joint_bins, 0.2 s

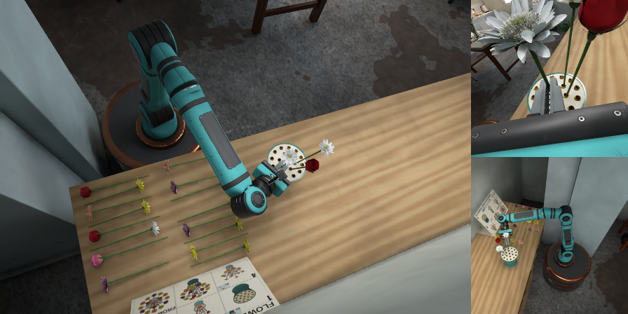R joints -3 8 98 67 98 70, 666 234 1037, -28 90 -34, 95 30 -1, 4. Base. Camera 832 -183 1968, -26 28 -92, 51 85 11

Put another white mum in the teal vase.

128 128 128 128 128 128 14 128 128 128
